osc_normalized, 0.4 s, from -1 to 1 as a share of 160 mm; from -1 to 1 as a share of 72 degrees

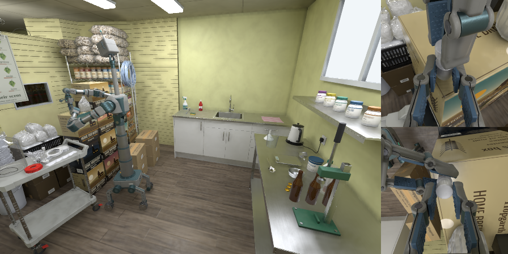R 588 -77 374, 0 0 -100, 94 -33 0, 22. L 587 -75 329, 68 -66 -32, -70 -72 1, 19. Base. Camera -790 1908 856, -2 -94 -34, -100 2 0

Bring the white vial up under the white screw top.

[-0.003, 0.001, -0.062, 0.000, 0.000, 0.000, 0.99, 0.000, 0.000, 0.000, 0.000, 0.000, 0.000, 1.00, 0.000, 0.000, 0.000]
